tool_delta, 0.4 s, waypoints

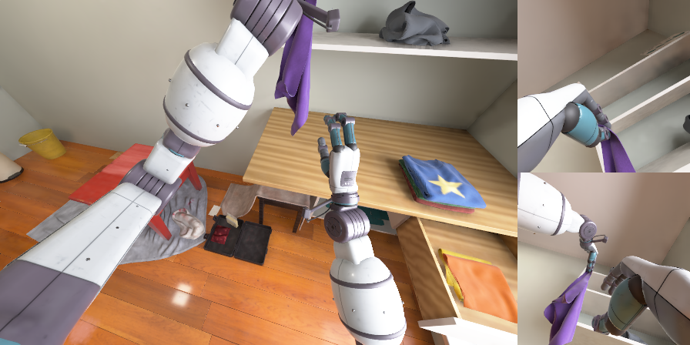R 188 267 412, -9 -17 98, 1 -98 -17, 59, tips 22 18 153, 30 97 155, 6 98 155. L 112 -30 577, 32 27 91, -8 96 -26, 0, tips 21 -49 153, 30 -64 155, 6 -60 154. Base. Head 0 46. Camera 1354, 0 72 69, 100 0 0

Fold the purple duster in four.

R500500500500500500499t500500501i500500500m500500500 L500499500t504470487i498523490m501508496 B500500500 E500500
